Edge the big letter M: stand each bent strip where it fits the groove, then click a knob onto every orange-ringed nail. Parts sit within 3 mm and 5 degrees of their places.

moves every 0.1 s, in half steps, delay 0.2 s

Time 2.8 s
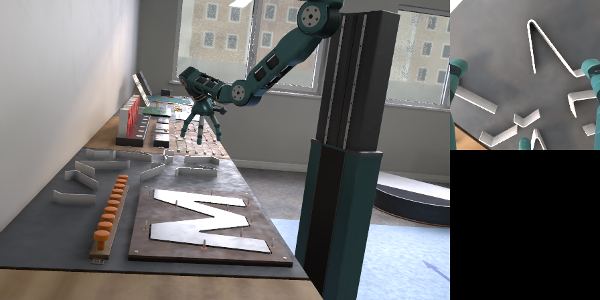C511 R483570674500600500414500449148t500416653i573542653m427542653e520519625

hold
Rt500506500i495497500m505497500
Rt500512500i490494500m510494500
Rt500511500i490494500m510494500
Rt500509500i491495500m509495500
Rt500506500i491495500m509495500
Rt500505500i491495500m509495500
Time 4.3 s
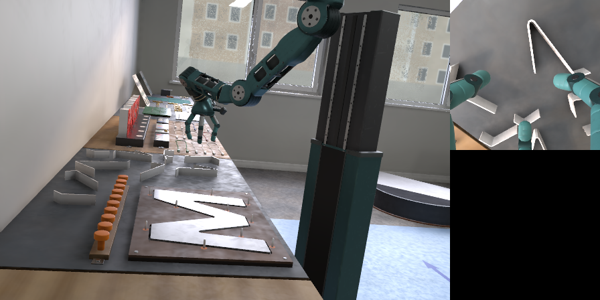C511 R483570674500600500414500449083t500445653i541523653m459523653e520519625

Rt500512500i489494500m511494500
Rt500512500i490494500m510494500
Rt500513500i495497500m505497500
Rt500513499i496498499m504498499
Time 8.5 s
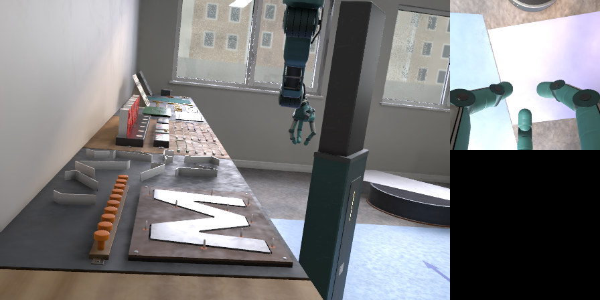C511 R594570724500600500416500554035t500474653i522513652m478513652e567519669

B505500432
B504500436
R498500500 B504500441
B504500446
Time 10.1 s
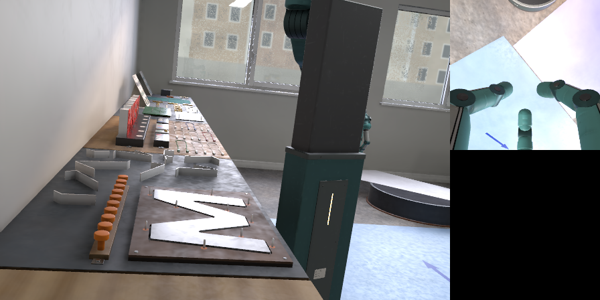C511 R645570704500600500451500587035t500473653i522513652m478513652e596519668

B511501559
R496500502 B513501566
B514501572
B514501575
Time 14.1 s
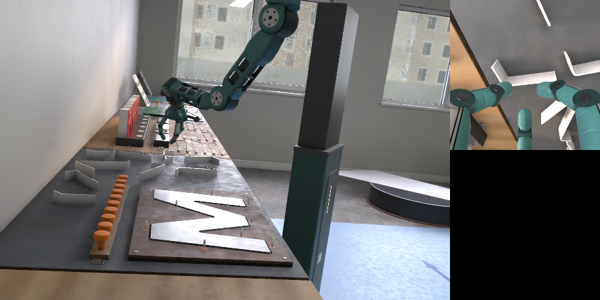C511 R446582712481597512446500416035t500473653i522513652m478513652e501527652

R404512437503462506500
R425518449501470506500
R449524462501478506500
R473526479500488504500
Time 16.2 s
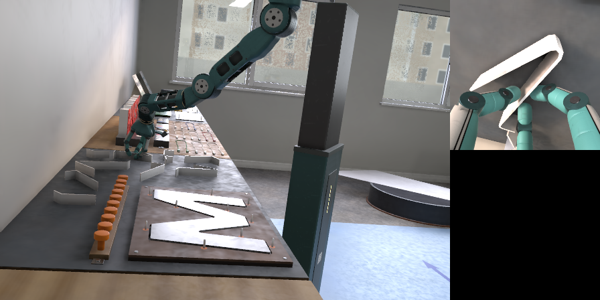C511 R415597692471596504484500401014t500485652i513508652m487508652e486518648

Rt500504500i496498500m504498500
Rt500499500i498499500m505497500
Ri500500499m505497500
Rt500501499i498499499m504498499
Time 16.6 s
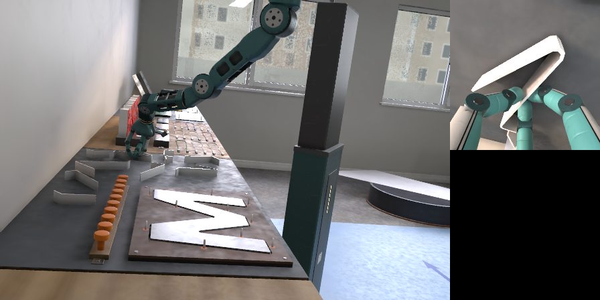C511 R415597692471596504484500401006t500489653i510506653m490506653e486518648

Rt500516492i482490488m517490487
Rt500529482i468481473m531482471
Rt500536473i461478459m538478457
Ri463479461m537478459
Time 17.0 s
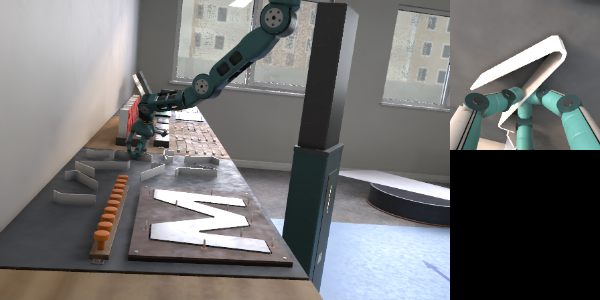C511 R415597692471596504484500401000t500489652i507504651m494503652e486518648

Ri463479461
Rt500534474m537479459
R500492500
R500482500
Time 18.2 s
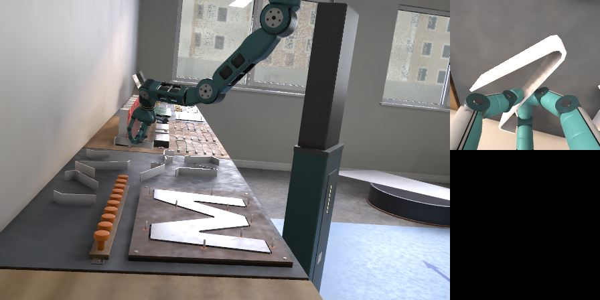C511 R415583692471596504484500401000t500490652i505503650m495503651e490522646

hold
R501498492499506506500
R502494482494514513500
R506492465487526522500
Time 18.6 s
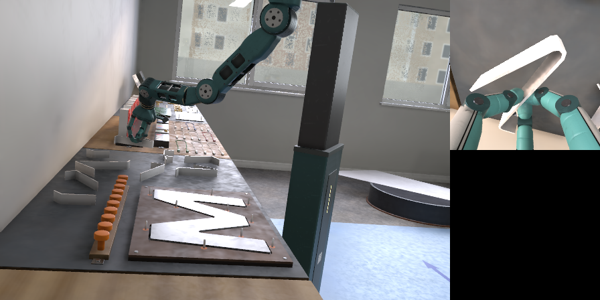C511 R415582692471595504484499401000t500490652i505503650m495503651e490522646

R508486449480540531500
R514482436472552538500
R521476429469558540500
R529476428464560539500
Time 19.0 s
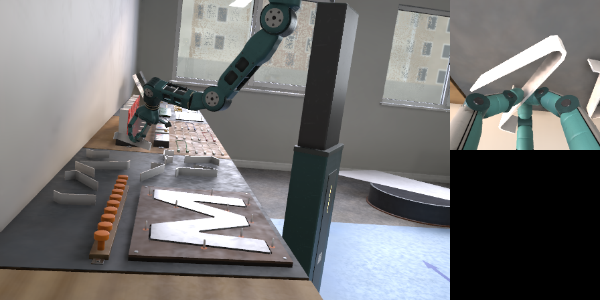C511 R416579683454589503462483409000t500490652i505503650m495503651e496527642

R536476431462562535500
R542478434461562531500
R547480436463562529500
R553484437463560525500
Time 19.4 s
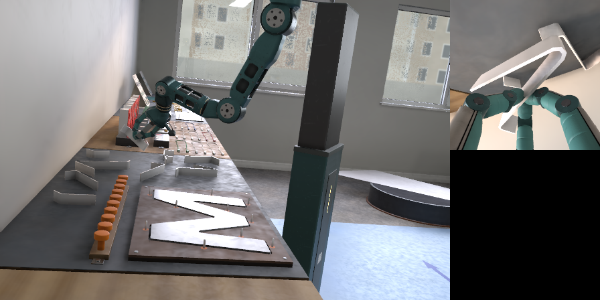C511 R422574668433574508437449442000t500490652i505503650m495503651e509536634

R557488441462560521500
R557490443462558517500
R557492441462556515500
R557496439461556513500
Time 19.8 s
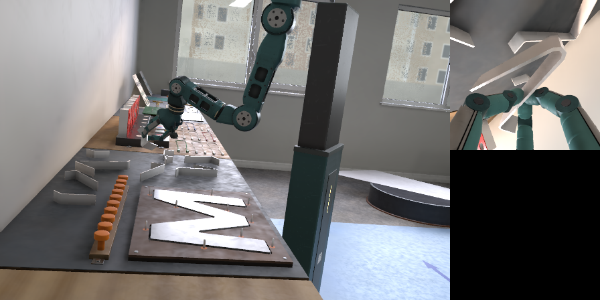C511 R434570655427565522432428490000t500490652i505503650m495503651e523540628

R555500437463554511500
R554502433463552507500
R552504427462550505500
R547506422462546501500
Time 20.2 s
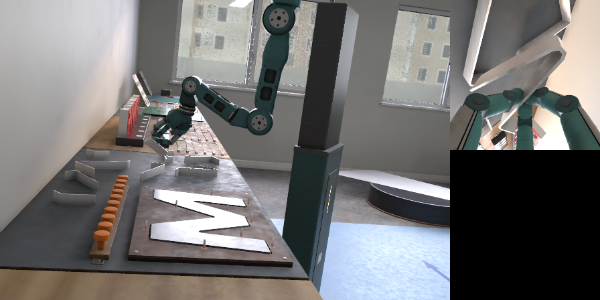C511 R446569642433567533444426536000t500490652i505503650m495503651e535542625

R544506414460542499500
R543506408459538495500
R542506402459536491500
R544506398460532489500
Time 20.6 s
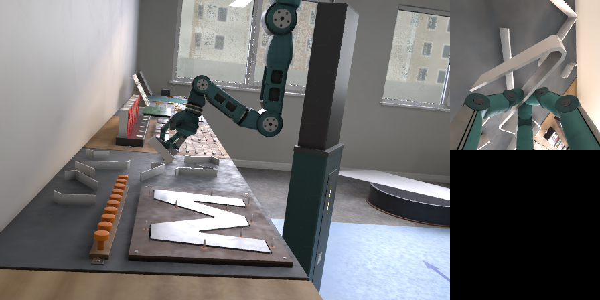C511 R457571624444576533462441572000t500490652i505503650m495503651e542542624

R546506396462530485500
R550504395461526479500
R554504395463524474500
R562510400468522470500
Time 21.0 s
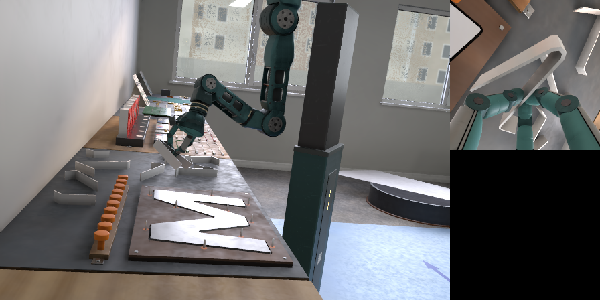C511 R467572602459589521478468592000t500490652i505503650m495503651e544542626

R569516405474520465500
R580524414481518458500
R587530425484518454500
R589532437490516453500
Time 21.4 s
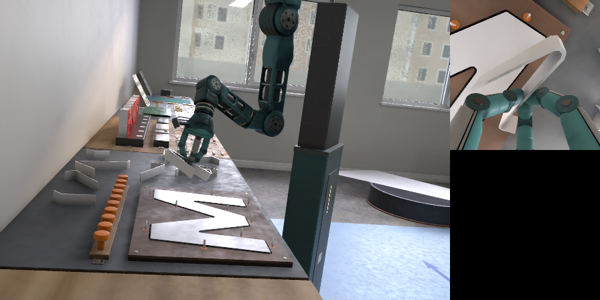C511 R482575580484599506488492599000t500490652i505503650m495503651e542542626

R586532449496514454500
R570530461499512462500
R549530474501510472500
R527526487500506484500
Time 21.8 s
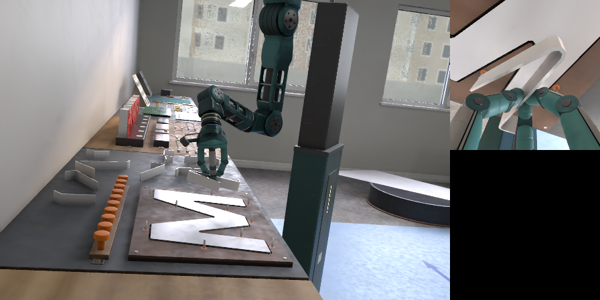C511 R503582567518598501498499600000t500490652i505503650m495503651e541542625

R509522495
hold
R500504500
hold
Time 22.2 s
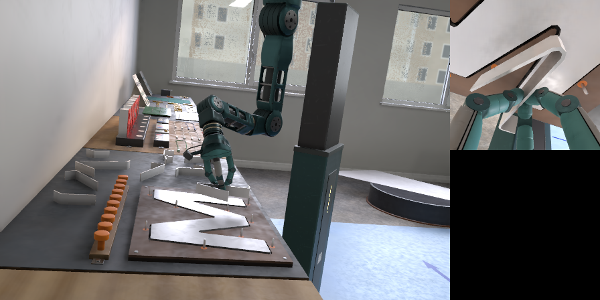C511 R508587565528596501502499600000t500490652i505503650m495503651e541542625

hold
R498500500
R498502500
R500512500
R500522500
R500526500
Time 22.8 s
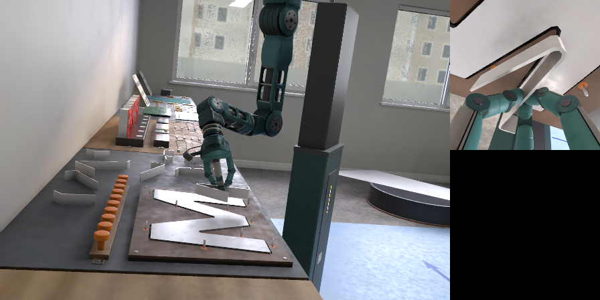C511 R508587565528596500502499600000t500490652i505503650m495503651e541542625

R500524502
R500520500
R498512500
R494506501
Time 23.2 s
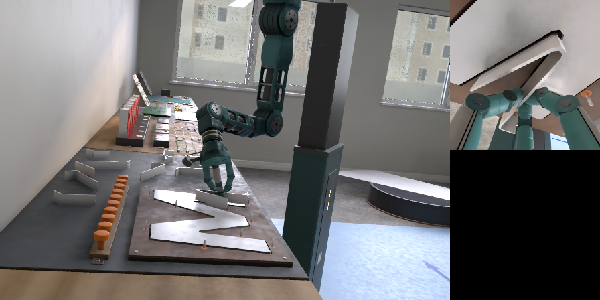C511 R508592565528596500502499600000t500490652i505503650m495503651e541542625

R492502503
R494502503
R496502500
R498504500
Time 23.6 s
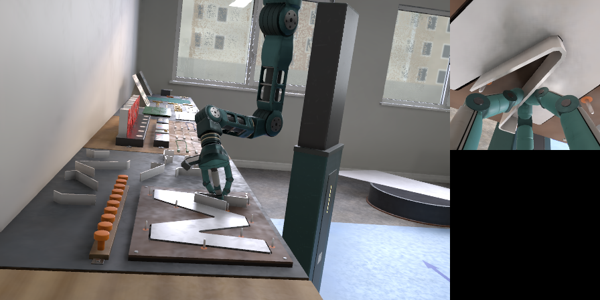C511 R507594565528596500502499600000t500490652i505503650m495503651e541542625

R498506500
R500506500
R500506500
hold
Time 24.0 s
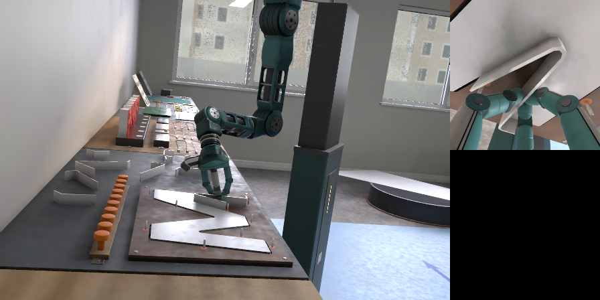C511 R507595565528596500502499600000t500490652i505503650m495503651e541542625

R500502500
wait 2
R500502500500500498500t500519489i478488483m522487482
Rt500499500i499500500m501500500
Ri501500500m499500500
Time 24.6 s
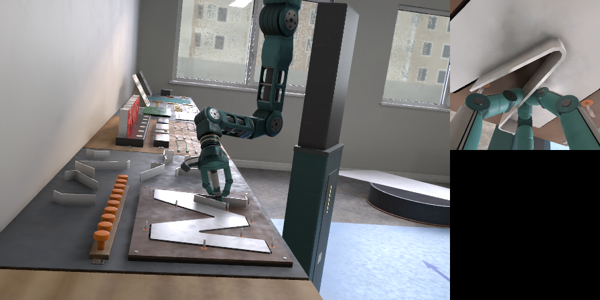C511 R507595565528596500502499600000t500490652i505503650m495503651e541542625

Rt500499500i501501500m499501500
Rt500499499i501501499m499501499
Rt500498499i502501499m498501499
Rt500494500i507504501m492504500
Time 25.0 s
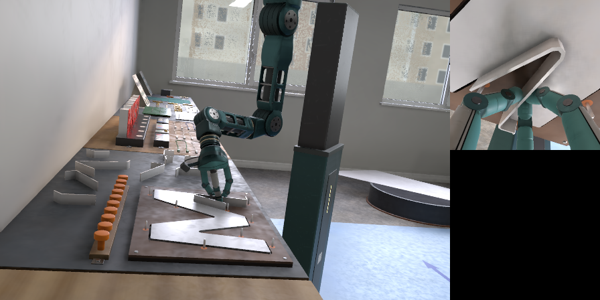C511 R507595565528596500502499600003t500487652i507504651m493504652e541542625

Rt500493501i509505502m491505501
Rt500496501i507504502m493504501
Rt500501500m497502500
Rt500502500m500500501
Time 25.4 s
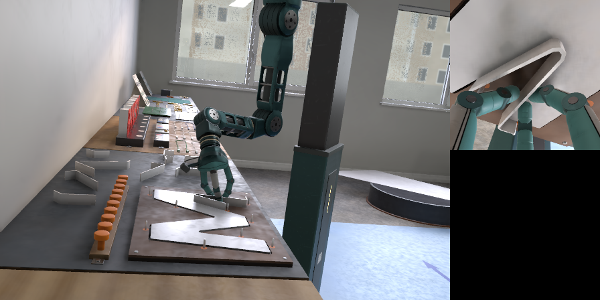C511 R507596565528596500502499600014t500482652i512507651m487507652e541542625

Ri504502502
hold
Ri504503502
Ri505503502
R500494500t500494500i510506502m495503499
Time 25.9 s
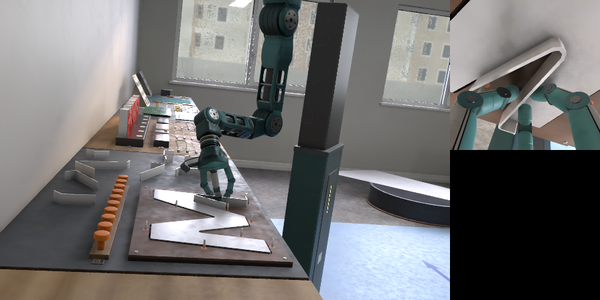C511 R507596565528596500502499600017t500482652i514508651m485509653e541542625

R500482500t500491500i515508502m493504499
R491466505500504502500
R478450515500514502500i503502500
R458450531500526504500i498499499
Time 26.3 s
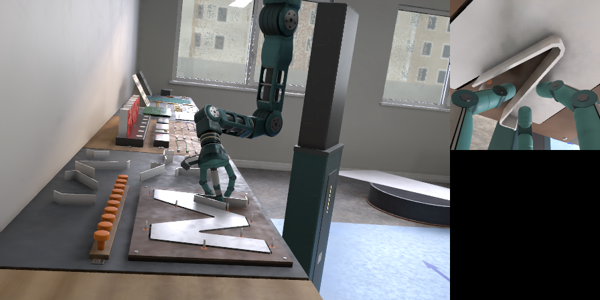C511 R507593565528596500502499600033t500476652i524514653m480511652e541542625

R438468550501540506500i496498499
R426486570501552508500
R420496586503560510500
R423500598505562509500
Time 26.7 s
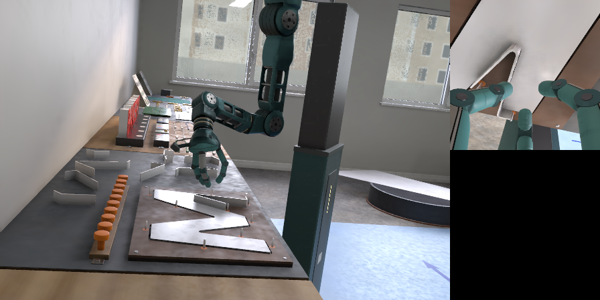C511 R496584573524597494525500597036t500473652i524514653m478513652e542542626

R433502607507564509500
R443500612509564509500
R456500616509564507500
R468502621509564507500
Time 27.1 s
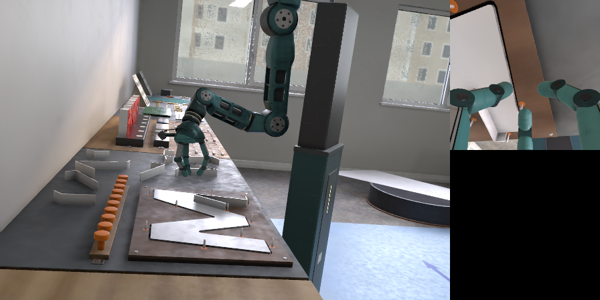C511 R480584594514598488566500575036t500473652i523514652m478513652e547542626

R479502623511564507500
R491500624513564504500
R503500625512566503500
R517502623512566503500
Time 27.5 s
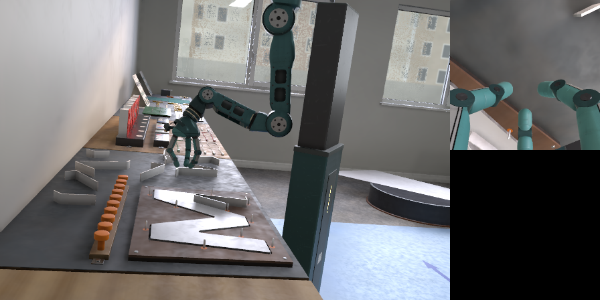C511 R474584620504599489593500536036t500473652i523513652m478513652e551541623

R529502617512562501500
R533510601512556499500
R532524581510546499500
R525534553508530499500
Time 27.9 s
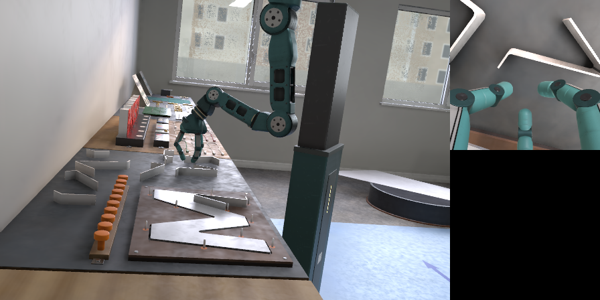C511 R478584646500600496599500490036t500473652i523513652m478513652e554541618

R513534527506516499500
R505524509
R502512504
R500504502500500500500
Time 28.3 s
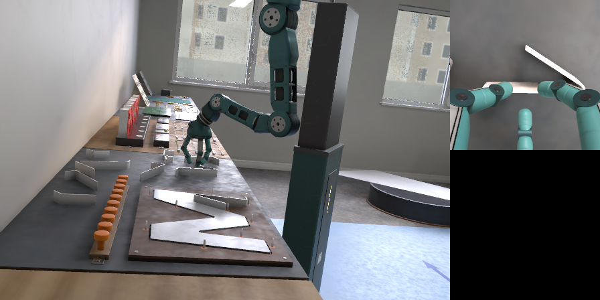C511 R482591656500600500595500470036t500473652i523513652m478513652e555540615

R500500500
hold
R500504498t500505500i496498500m504498500
R502512498
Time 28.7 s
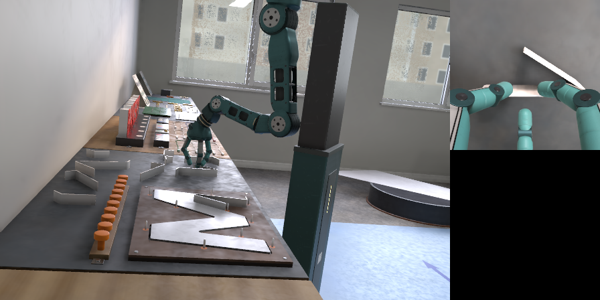C511 R483592656500600500595500470036t500473652i523513652m478513652e555540615

R502520498500502500500t500505500i496498500
R502526500t500505500i496497500m504498500
R500524500t500505500i496497500m504498500
R500516500t500505500i496497500
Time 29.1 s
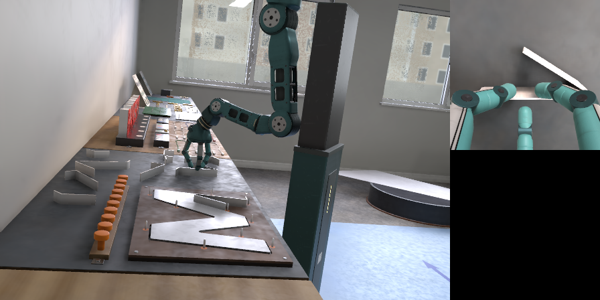C511 R483595656500600500595500469027t500479652i520511652m481511652e555540615

R500508500t500505500i495497500m504498500
R500504500t500505500i495497500m504498500
Rt500505500i495497500m504498500
Rt500505500i495497500m504498500
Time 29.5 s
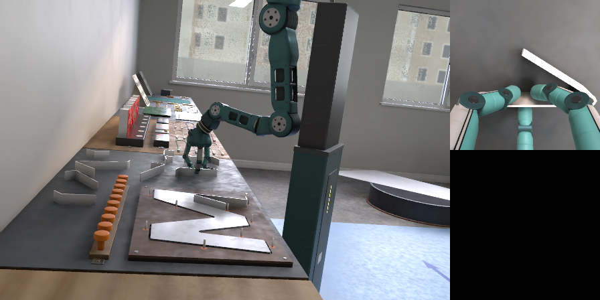C511 R483598656500600500595500469015t500485652i514508653m485508652e555540615

Rt500505500i495497500m504498500
Rt500505500i495497500m504498500
Rt500500499i495497500m500500499
Rt500507496i491495494m509495494
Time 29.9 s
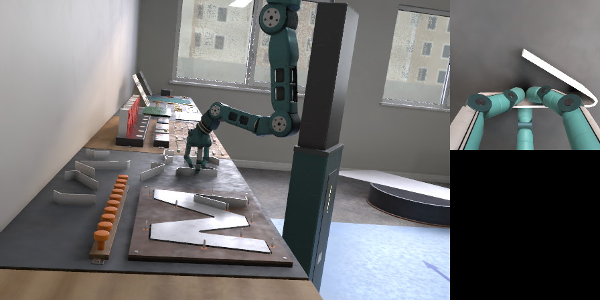C511 R483598656500600500595500469005t500491653i509505653m489506653e555540615

Rt500520487i475486480m526485481
Rt500531477i464479462m538478465
Rt500533474i462478458m540477460
hold
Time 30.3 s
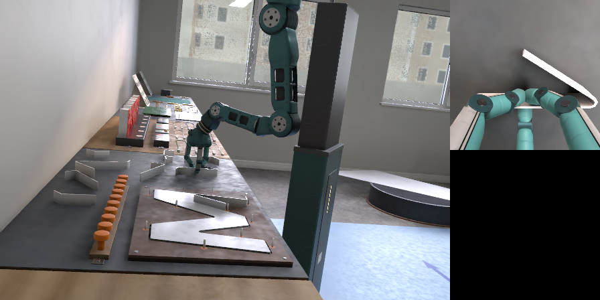C511 R483598656500600500595500469000t500493651i506503652m491505651e555540615

Rm538478461
Rt500531475
hold
R500496500
R500488500
R500474500
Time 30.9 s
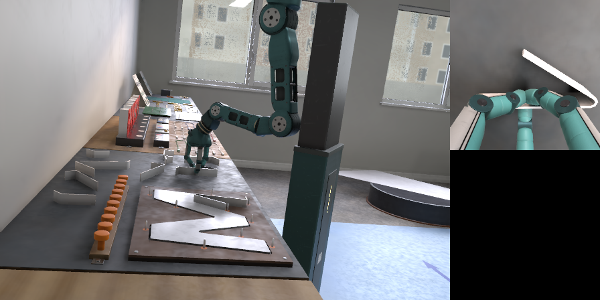C511 R483598656500600500595500469000t500494651i505503651m491505651e555540615

R500460500
R500450500
R500446500
R500454500
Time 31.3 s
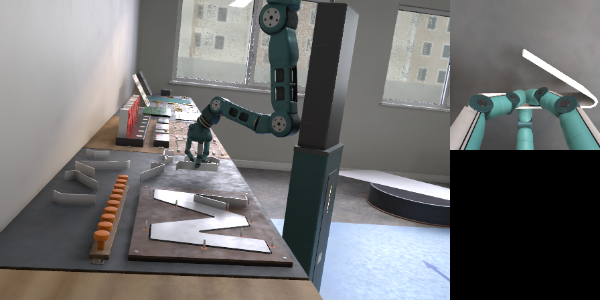C511 R483591656500600500595500469000t500494650i505503651m491505651e555540615

R500468500
R500482500
hold
hold
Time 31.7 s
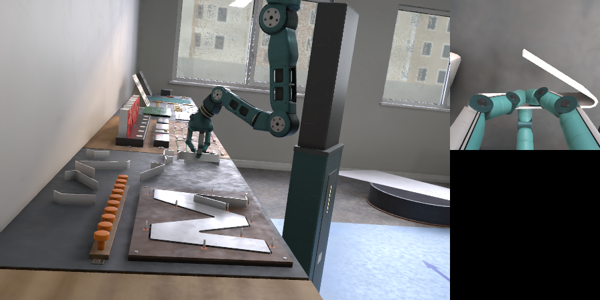C511 R483583655500600500595500469000t500494650i505503651m491505651e554540615

hold
B502500504
B509500516
B519501534
R494502501 B528501550
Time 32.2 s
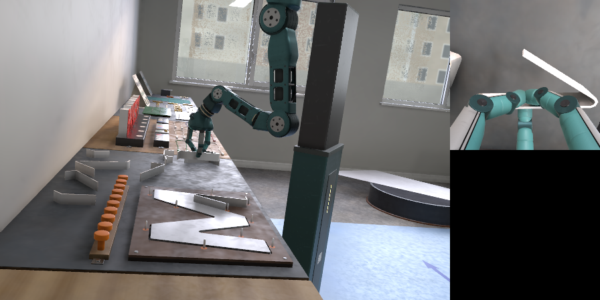C511 R483582655500600500595500469000t500494650i505503651m491505651e554540616

B534502560
B537502566
B538502566
B535502560
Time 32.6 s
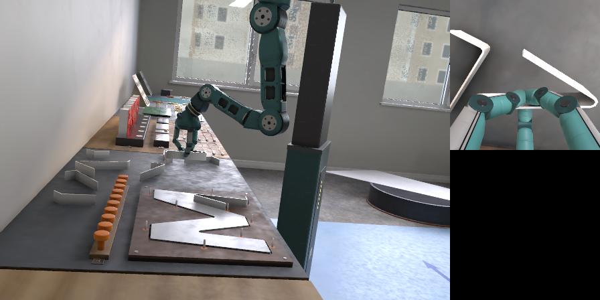C511 R468582649500600500598500482000t500494650i505503651m491505651e544540619

B529501551
B520501537
B511501520
hold
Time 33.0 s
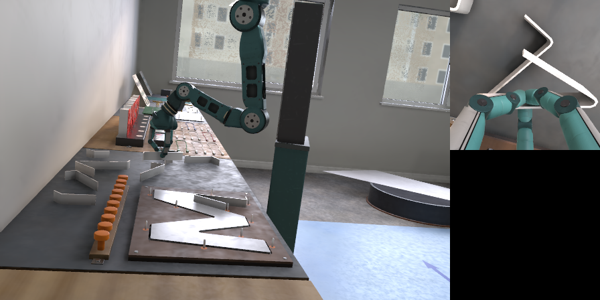C511 R449583638500600500600500500000t500494650i505503651m491505651e529540622

hold
R504498501
hold
hold
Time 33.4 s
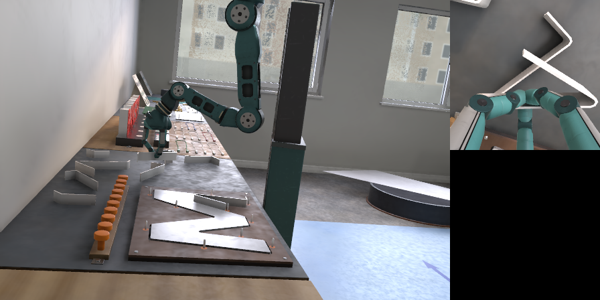C511 R446582635500600500600500504000t500494650i505503651m491505651e527540622

R498500498500498500500 B500500500
R501500490500492500500
R503500475500482500500
R504500451500464500500
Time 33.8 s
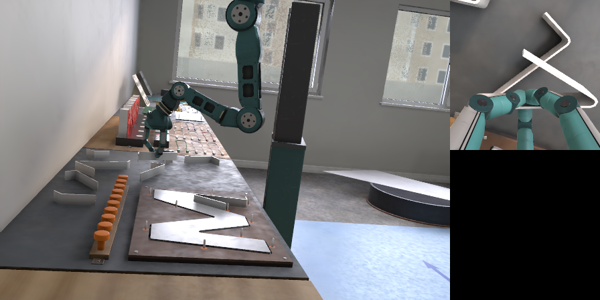C511 R446582635500600500600500504000t500494650i505503651m491505651e527540622

R505500429500448500500
R509500408500434500500
R513500396500424498500
R521500391500422498500
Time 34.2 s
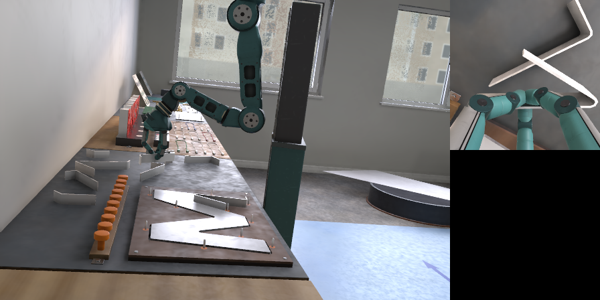C511 R447582625500600500596500529000t500494650i505503651m491505651e528540624

R525500388498424500500
R529500388498424500500
R535500389498424498500
R539500388498426498500
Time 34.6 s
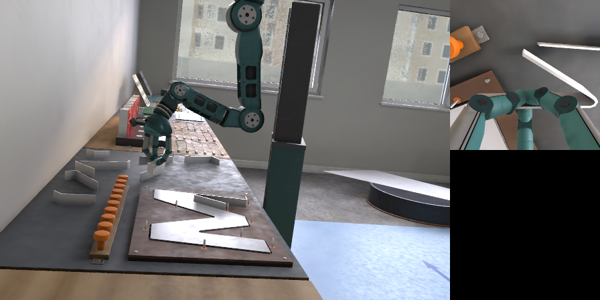C511 R451582602500600501566499575000t500494650i505503651m491505651e525541629

R543498390498428498500
R549498391498428498500
R555500392500428498500
R560500394500428498500
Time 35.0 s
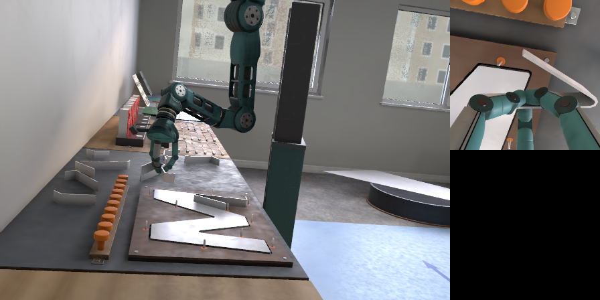C511 R459582579499600501516499599000t500494650i505503651m491505651e516542629

R564500397498430498500
R568500401498430498500
R573500402500430500500
R577498406500430500500
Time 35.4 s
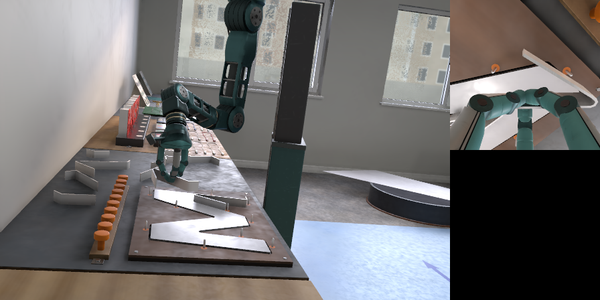C511 R472582556499600501464498593000t500494650i505503651m491505651e507542621

R582498409498430498500
R586500413498430498500
R588500417500430498500
R589498425500434498500
